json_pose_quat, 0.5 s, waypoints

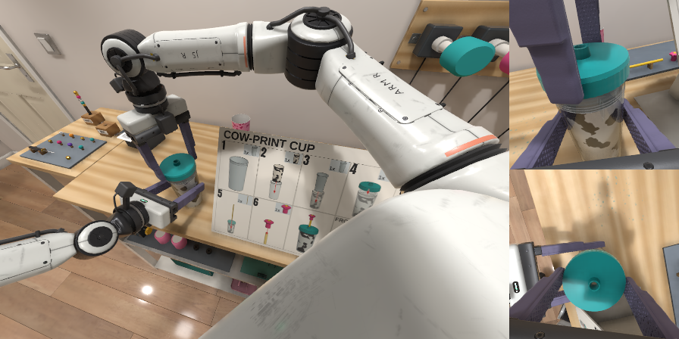R 544 -77 1008, 0 0 -100, 30 -95 0, 91. L 549 -86 919, 48 -79 -37, -85 -52 0, 78. Base. Head -35 46. Camera 136 -46 1349, 57 -40 -72, -57 -82 0
{"right": {"position": [0.544, -0.077, 1.008], "rotation": [0.000, -0.988, -0.153, -0.002], "gripper": 0.091}, "left": {"position": [0.549, -0.086, 0.919], "rotation": [0.274, 0.723, -0.405, 0.488], "gripper": 0.078}, "base": [0.000, 0.000, 0.000], "head": [-0.610, 0.798]}

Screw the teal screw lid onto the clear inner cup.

{"right": {"position": [0.544, -0.078, 0.990], "rotation": [0.001, -0.989, -0.150, -0.001], "gripper": 0.070}, "left": {"rotation": [0.273, 0.722, -0.408, 0.487], "gripper": 0.055}, "base": [0.000, 0.000, 0.001]}
